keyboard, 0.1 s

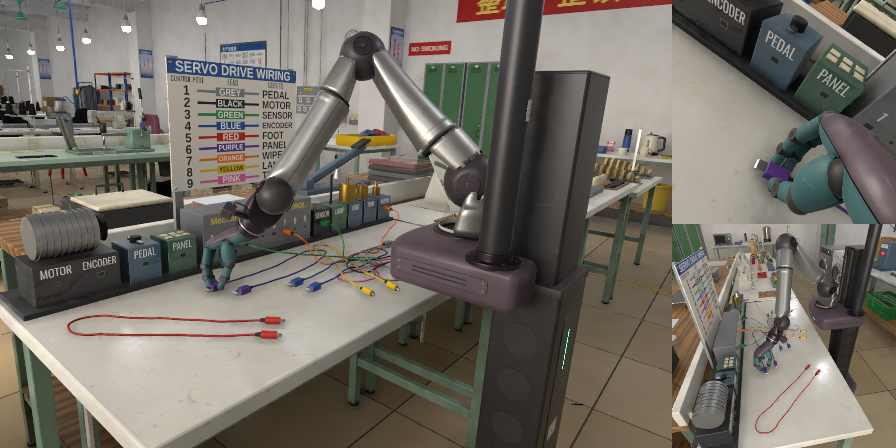R -245 386 958, -11 98 -17, -85 0 52, 11, tips 15 35 124, 23 60 126, 6 60 125, -10 43 56, -22 42 51. Base. Camera 403, 1 25 97, 100 -4 0

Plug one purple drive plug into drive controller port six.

> d5 r15 w7 e3 x11 thumb 0 -1 0
